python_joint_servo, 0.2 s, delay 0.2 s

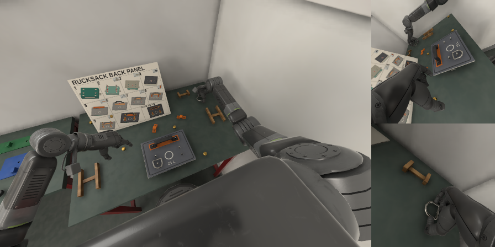R joints 36 26 -13 62 27 -59 2, 607 -373 849, -1 0 -100, 100 -6 -1, 25, tips 17 19 107, 16 74 108, 6 44 66, -10 40 59, -22 40 53. L joints 23 41 -26 119 71 -83 -30, 360 151 958, 0 0 -100, -27 96 0, 55, tips 15 1 125, 15 -94 126, 6 -44 74, -10 -40 66, -21 -39 59. Torso joints 383. Base. Head -23 55. Camera 59 -28 1465, 53 -22 -82, -39 -92 0
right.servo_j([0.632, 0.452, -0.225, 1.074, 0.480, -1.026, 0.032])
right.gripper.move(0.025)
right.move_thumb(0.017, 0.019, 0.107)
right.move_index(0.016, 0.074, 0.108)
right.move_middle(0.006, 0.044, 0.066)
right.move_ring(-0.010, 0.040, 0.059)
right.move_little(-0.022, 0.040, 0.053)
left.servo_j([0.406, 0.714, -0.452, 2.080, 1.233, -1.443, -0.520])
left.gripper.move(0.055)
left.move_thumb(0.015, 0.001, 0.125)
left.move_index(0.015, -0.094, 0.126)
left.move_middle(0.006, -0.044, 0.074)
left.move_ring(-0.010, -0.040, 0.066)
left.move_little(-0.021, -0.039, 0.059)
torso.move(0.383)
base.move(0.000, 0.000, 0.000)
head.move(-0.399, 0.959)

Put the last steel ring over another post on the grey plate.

right.servo_j([0.520, 0.522, -0.219, 1.363, 0.605, -1.165, -0.047])
right.gripper.move(0.010)
right.move_thumb(0.017, 0.022, 0.106)
right.move_index(0.017, 0.070, 0.107)
right.move_middle(0.006, 0.045, 0.065)
right.move_ring(-0.010, 0.042, 0.058)
right.move_little(-0.021, 0.041, 0.052)
left.servo_j([0.405, 0.715, -0.451, 2.082, 1.233, -1.443, -0.519])
left.move_thumb(0.016, 0.001, 0.124)
left.move_ring(-0.010, -0.040, 0.065)
